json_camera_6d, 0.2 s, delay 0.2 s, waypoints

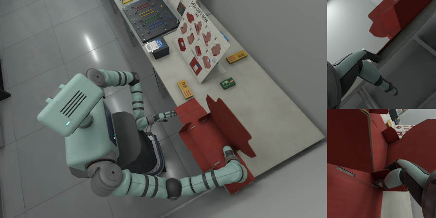R 344 234 945, 38 28 88, -16 -92 36, 0, tips 13 34 104, 19 43 104, 4 44 104. L 46 53 1134, 80 0 60, -52 49 70, 81, tips 13 11 103, 18 -89 104, 3 -90 105. Base. Camera 1859, -11 -38 -92
{"right": {"position": [0.344, 0.234, 0.945], "rotation": [-0.912, 0.278, 0.302, -0.159, -0.917, 0.364], "gripper": 0.000, "thumb": [0.013, 0.034, 0.104], "index": [0.019, 0.043, 0.104], "middle": [0.004, 0.044, 0.104]}, "left": {"position": [0.046, 0.053, 1.134], "rotation": [0.292, 0.872, -0.392, -0.522, 0.489, 0.699], "gripper": 0.081, "thumb": [0.013, 0.011, 0.103], "index": [0.018, -0.089, 0.104], "middle": [0.003, -0.090, 0.105]}, "base": [0.000, 0.000, 0.000]}

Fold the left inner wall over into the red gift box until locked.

{"right": {"position": [0.347, 0.238, 0.955], "rotation": [-0.911, 0.282, 0.302, -0.161, -0.915, 0.370], "gripper": 0.000, "thumb": [0.015, 0.054, 0.095], "index": [0.017, 0.031, 0.099], "middle": [0.004, 0.039, 0.101]}, "left": {"position": [0.050, 0.033, 1.087], "rotation": [0.285, 0.873, -0.397, -0.551, 0.488, 0.677], "gripper": 0.081, "thumb": [0.013, 0.012, 0.103], "index": [0.018, -0.089, 0.105], "middle": [0.003, -0.090, 0.106]}, "base": [0.000, 0.000, 0.001]}
